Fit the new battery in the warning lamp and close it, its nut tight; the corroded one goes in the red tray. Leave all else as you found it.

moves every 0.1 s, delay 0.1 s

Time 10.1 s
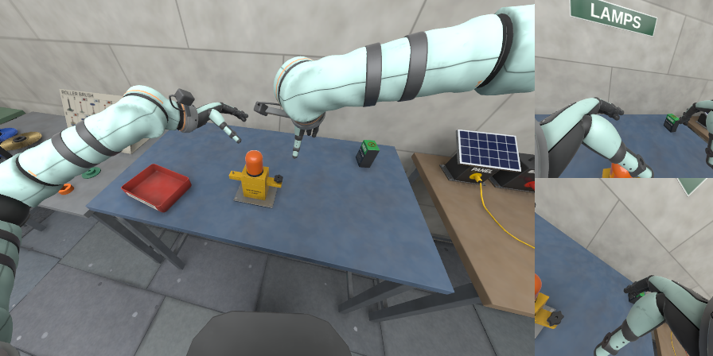C547 R521566344501600506551494586081t513490603i518589604m503590605e580506292 L481558350582557498494506400081t513510603i518411604m503411605e390556284

B506527506
B504518503
hold
hold
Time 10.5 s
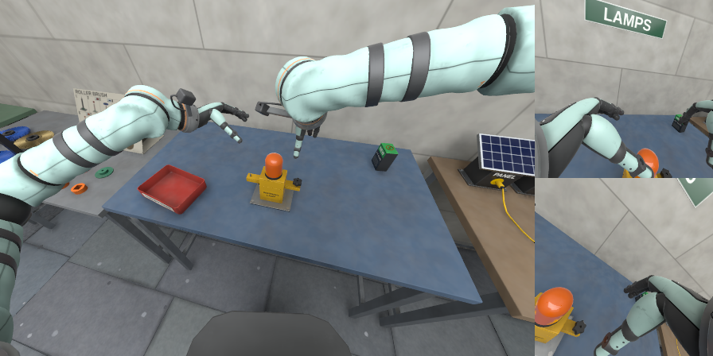C547 R522566344501600506551494586081t513490603i518589604m503590605e579506292 L481558350582557498494506400081t513510603i518411604m503411605e388556285

hold
hold
hold
hold
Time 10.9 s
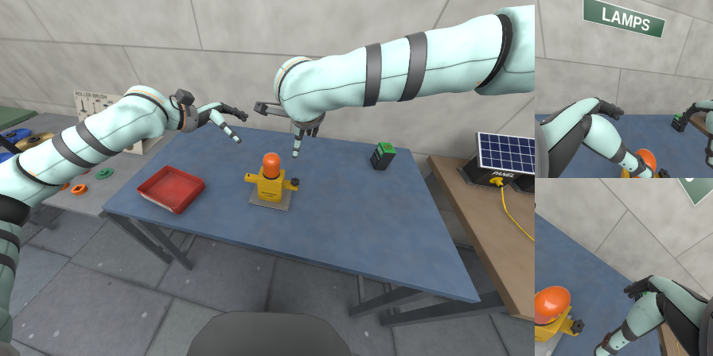C547 R520566344500600507551494586081t513490603i518589604m503590605e575506293 L480558350582557498494506400081t513510603i518411604m503411605e385557285

hold
hold
hold
R503510500t500502501i500498501m500498500
